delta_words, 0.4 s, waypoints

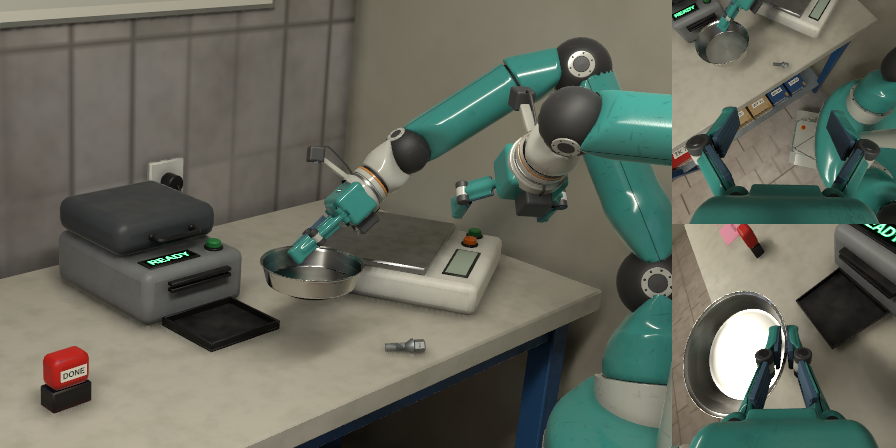R -14 593 1567, -67 61 -43, -28 33 90, 6. L 229 421 1296, -15 68 72, 98 4 18, 96. Camera 1621, 2 33 94, 100 -7 0

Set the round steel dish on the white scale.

R right 56 down 2 away 137 cw 16 tipright 1 close 6 L right 0 tipaway 0
